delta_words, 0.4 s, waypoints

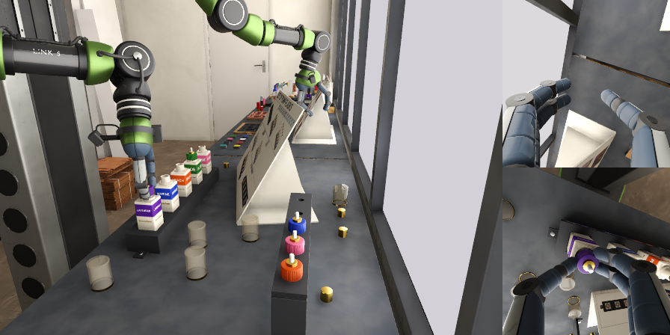R -220 251 643, -4 98 21, -20 -21 96, 20, tips 0 -19 144, 12 17 146, -12 18 146. L 238 197 1247, 34 94 -7, -94 34 1, 40, tips 0 29 146, 12 -28 147, -12 -28 147. Base. Camera 377, -1 32 95, 100 2 0

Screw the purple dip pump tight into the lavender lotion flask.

R left 2 away 1 cw 63 close 15t500511496i500491497m500492497 L right 0 open 1t500500500i500500500m500500501 B500500500
